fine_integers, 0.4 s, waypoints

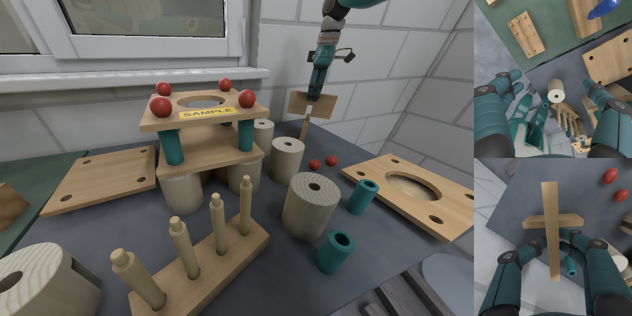R 386 -673 168, 0 1 -100, -33 95 1, 12, tips 0 -15 145, 12 14 146, -12 14 146. L 511 182 296, 1 0 -100, 58 -81 1, 96, tips 0 57 146, 12 -56 147, -12 -55 147. Base. Head -46 34. Camera 170 -63 303, 58 -59 -57, -72 -70 0
38614,-67329,16808,-5185,30965,102,1173,0,-1460,14494,1152,1420,14640,-1151,1426,14641,51142,18187,29599,29860,9589,74,9569,0,5712,14572,1152,-5589,14673,-1152,-5546,14686,0,0,0,-7974,6009

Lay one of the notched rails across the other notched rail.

38470,-67326,14665,-5138,31256,535,0,0,123,13804,1151,138,14152,-1151,145,14154,51139,18185,29601,29860,9590,71,9571,0,5733,14568,1152,-5619,14670,-1151,-5625,14681,-11,11,-2,-7966,6009
